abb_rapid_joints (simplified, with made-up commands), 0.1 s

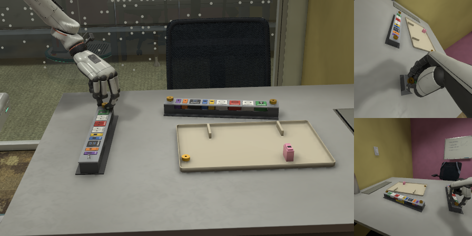R joints -30 13 129 -73 46 105, 524 136 66, 0 0 -100, 79 -61 0, 21, tips 21 45 177, 34 86 178, 9 87 178, -14 57 94, -30 55 85. Torso joints 451. Base. Camera 624 -1525 741, 9 91 -41, 99 -11 -2
MoveAbsJ [-30.1,12.8,129.3,-72.9,46.2,104.8], v10, fine, tool0;
g_MoveTo 20.8;
Set_thumb [21.3,44.7,177.3];
Set_index [33.7,86.3,178.4];
Set_middle [8.6,87.3,178.3];
Set_ring [-13.7,57.0,94.0];
Set_little [-30.4,55.5,84.9];
Set_torso [451.1];
Set_base [0.0,0.0,0.0];

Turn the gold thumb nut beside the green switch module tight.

MoveAbsJ [-27.6,9.8,133.5,-78.1,36.4,103.8], v300, fine, tool0;
g_MoveTo 17.0;
Set_thumb [21.8,50.0,174.7];
Set_index [33.2,85.5,176.9];
Set_middle [8.6,86.1,176.7];
Set_ring [-13.7,57.5,91.5];
Set_little [-29.4,56.0,82.9];
Set_base [0.0,0.1,0.0];
